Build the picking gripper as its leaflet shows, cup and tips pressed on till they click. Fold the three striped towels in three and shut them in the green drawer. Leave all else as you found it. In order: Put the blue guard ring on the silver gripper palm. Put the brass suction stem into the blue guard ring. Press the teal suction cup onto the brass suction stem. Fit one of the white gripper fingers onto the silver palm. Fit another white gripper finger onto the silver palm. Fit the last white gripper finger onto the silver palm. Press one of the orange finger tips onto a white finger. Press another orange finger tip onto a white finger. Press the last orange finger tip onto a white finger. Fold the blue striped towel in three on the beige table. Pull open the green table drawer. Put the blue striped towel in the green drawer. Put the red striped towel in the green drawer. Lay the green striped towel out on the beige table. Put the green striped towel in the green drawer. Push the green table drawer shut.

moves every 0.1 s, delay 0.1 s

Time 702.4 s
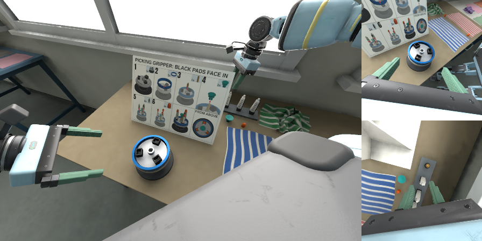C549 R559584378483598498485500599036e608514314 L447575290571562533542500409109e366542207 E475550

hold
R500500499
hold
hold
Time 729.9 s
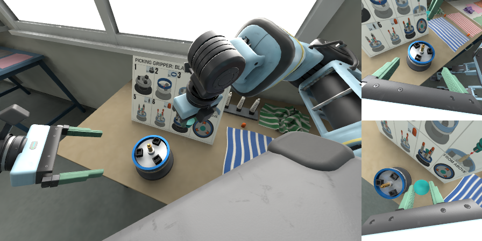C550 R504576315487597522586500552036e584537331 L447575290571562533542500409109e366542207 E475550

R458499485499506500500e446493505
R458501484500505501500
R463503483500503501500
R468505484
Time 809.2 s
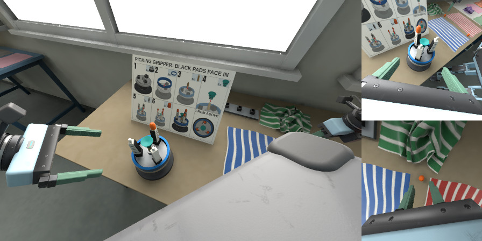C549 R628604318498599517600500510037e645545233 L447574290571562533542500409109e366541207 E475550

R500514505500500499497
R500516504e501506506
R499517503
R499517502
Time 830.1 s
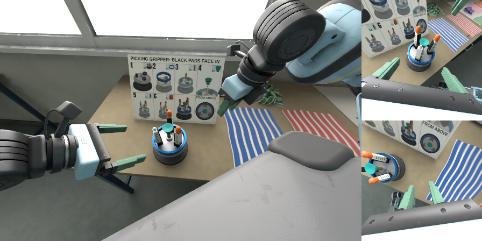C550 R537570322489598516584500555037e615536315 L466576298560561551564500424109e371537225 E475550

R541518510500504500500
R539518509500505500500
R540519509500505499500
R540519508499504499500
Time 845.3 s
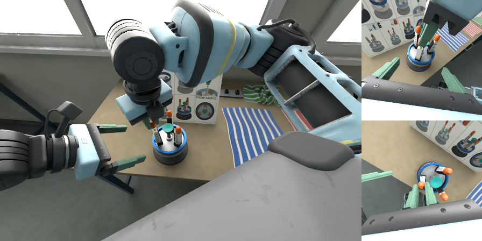C550 R478573310492599515576496565017e554528332 L466576298560562551564500424109e371537225 E475550

hold
hold
hold
R501501500
R502502500
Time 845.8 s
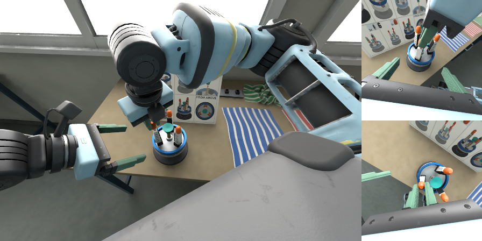C550 R479574310492599515576497565017e554528332 L466575298560562551564500424109e371536225 E475550

hold
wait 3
R501501500
hold
hold
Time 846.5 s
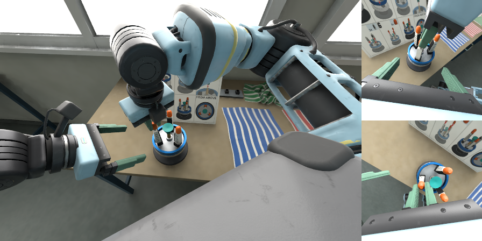C550 R479574310492599515576497565017e555528332 L466575298560562551564500424109e371536225 E475550

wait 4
R499500499
R499501499
R500502500
R500502500
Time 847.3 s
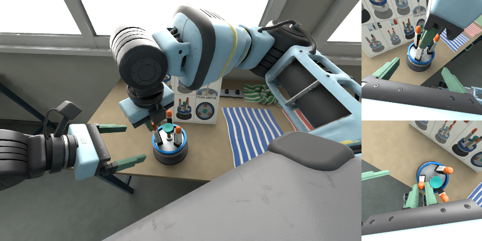C549 R479575310492599515576497565017e554529332 L466575298560562551564500424109e371536225 E475550

R500502500
R500502500
hold
hold
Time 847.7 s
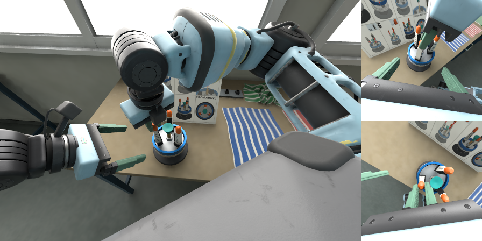C550 R479576310492599515576497565017e554529332 L466575298560562551564500424109e371536225 E475550

hold
R500501500
R500502500
R500503500
R500504500
R500505500
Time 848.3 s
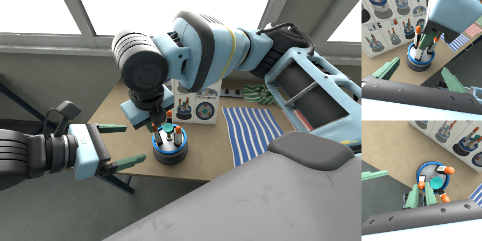C550 R479576310492599515576497565017e554530332 L466575298560562551564500424109e371536225 E475550

R500505500
R500506500
R501507501
R501508501
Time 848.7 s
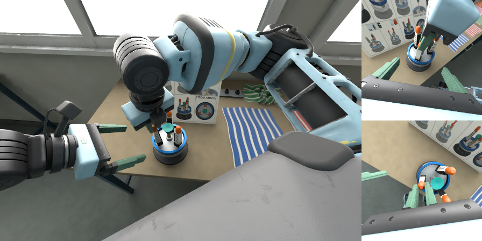C549 R479577310491598515576497565017e554530333 L466575298560561551564500424109e371536225 E475550

R501509501
R501510500
hold
hold
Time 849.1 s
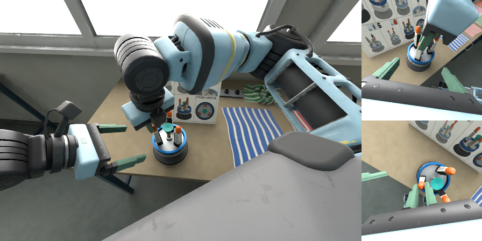C549 R479577310490598516576497565017e555531333 L466575298560561551564500424109e371537225 E475550

hold
R501508500
R501507500
R501505501
R501502500
R501500500
R501498500
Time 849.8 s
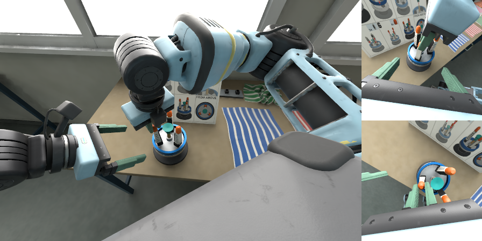C549 R479577310491598515576497565017e555530333 L466575298560562551564500424109e371536225 E475550

R501496500
R500496500
hold
hold
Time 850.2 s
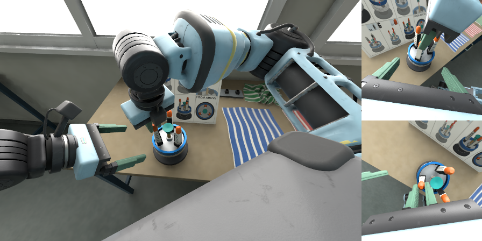C549 R479576310491599515576497565017e555530332 L466575298560562551564500424109e371536225 E475550

hold
R501499501
R501497501
R500497500
R500498500
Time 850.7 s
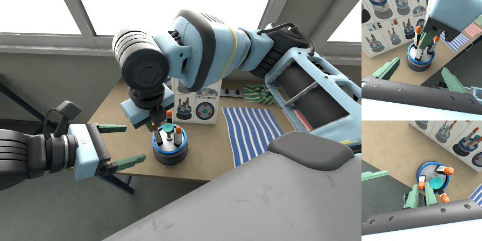C550 R479576310491599515576497565017e555530332 L466575298560562551564500424109e371536225 E475550

hold
hold
hold
R500501500
R500502500
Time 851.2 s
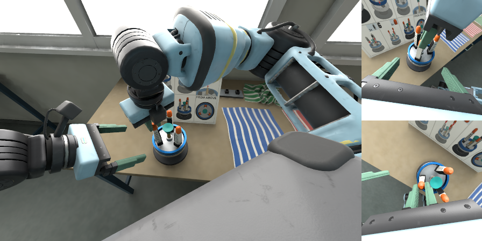C550 R479575310491599515576497565017e554529332 L466575298560562551564500424109e371536225 E475550

R501504500
R501505500
R500505500
R500504500
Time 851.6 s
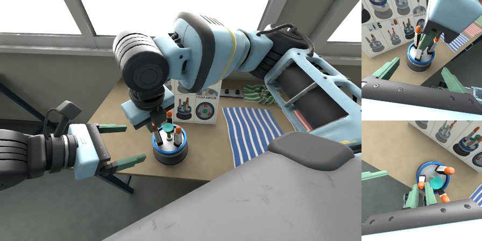C550 R479577310491599515576497565017e555530332 L466575298560562551564500424109e371536225 E475550

hold
R501501500500500499500
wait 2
R500500500
R500499500
hold
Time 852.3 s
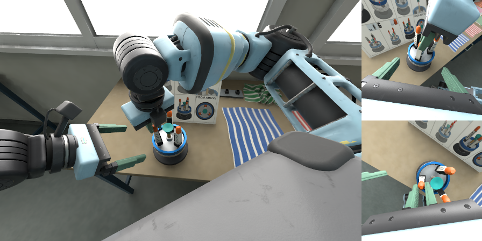C549 R479577310492599515576497565017e554531332 L466575298560562551564500424109e371536225 E475550

hold
hold
R500499501500500500517
hold
hold
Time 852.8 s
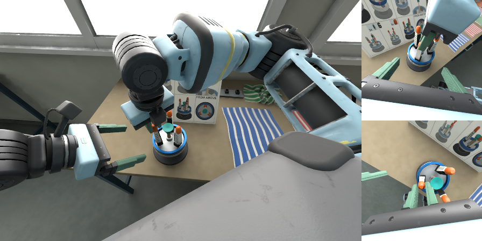C550 R479577310492599515576497565027e554530332 L466575298560562551564500424109e371536225 E475550

hold
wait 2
R501496499500500500504
R501490499500500500513
R501483499
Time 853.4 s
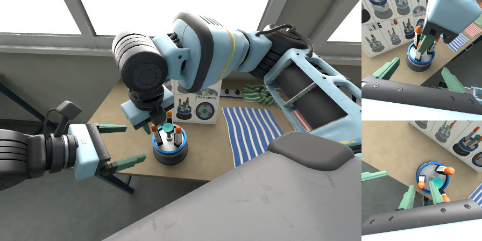C550 R479576310492599515576497565038e554530332 L466575298560562551564500424109e371536225 E475550

R501478498500500500509
R501476498e500485497
R501477499500500500504e501485497
R501482499e501487497
